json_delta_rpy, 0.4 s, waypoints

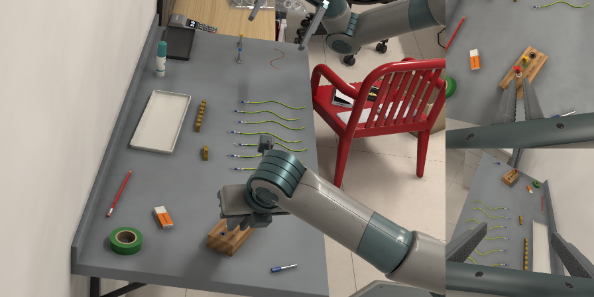R 550 -140 244, 32 73 -60, 92 -8 39, 128. L 603 392 68, 17 -55 -82, -95 -30 0, 13. Camera 662 1509 934, -1 -85 -53, -99 -6 11

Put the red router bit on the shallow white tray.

{"right": {"position": {"x": 0.0, "y": 0.1, "z": 0.0}, "rotation": {"roll": 0.0, "pitch": -0.1, "yaw": 0.0}}, "left": {"position": {"x": 2.8, "y": -7.4, "z": -11.2}, "rotation": {"roll": 0.0, "pitch": -0.1, "yaw": 0.0}}}
